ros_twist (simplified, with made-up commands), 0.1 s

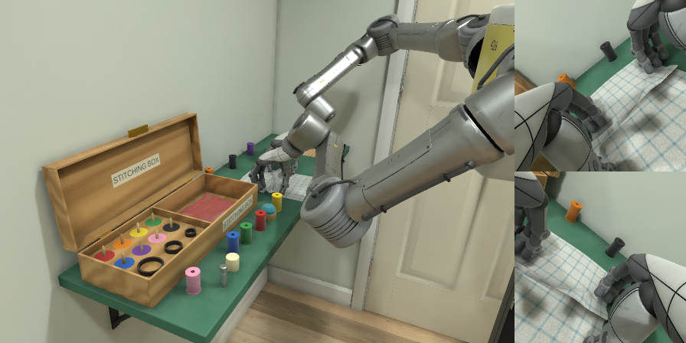R 585 -319 16, 1 3 -100, 100 0 1, 56, tips 13 15 134, 25 87 135, 7 87 135, -12 87 131. L 574 -174 16, 1 -3 -100, -98 18 -1, 51, tips 13 -17 134, 25 -84 135, 7 -84 135, -12 -85 132. Base. Camera 297 808 498, 29 -87 -39, -95 -32 3

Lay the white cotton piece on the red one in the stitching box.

right_twist: {linear: {x: 0.008, y: 0.008, z: -0.001}, angular: {x: 0.00, y: 0.00, z: 0.00}}
right_gripper: {position: 0.060}
right_thumb: {thumb_x: 0.000, thumb_y: -0.010, thumb_z: 0.000}
right_index: {index_x: 0.000, index_y: 0.019, index_z: 0.000}
right_middle: {middle_x: 0.000, middle_y: 0.010, middle_z: 0.000}
right_ring: {ring_x: 0.000, ring_y: 0.018, ring_z: 0.000}
left_twist: {linear: {x: 0.010, y: -0.008, z: -0.009}, angular: {x: 0.00, y: 0.00, z: 0.00}}
left_gripper: {position: 0.055}
left_thumb: {thumb_x: 0.002, thumb_y: 0.019, thumb_z: -0.001}
left_index: {index_x: 0.000, index_y: -0.019, index_z: 0.000}
left_middle: {middle_x: -0.002, middle_y: -0.011, middle_z: 0.000}
left_ring: {ring_x: 0.000, ring_y: -0.018, ring_z: 0.000}
cmd_vel: {linear: {x: 0.000, y: 0.000}, angular: {z: 0.00}}
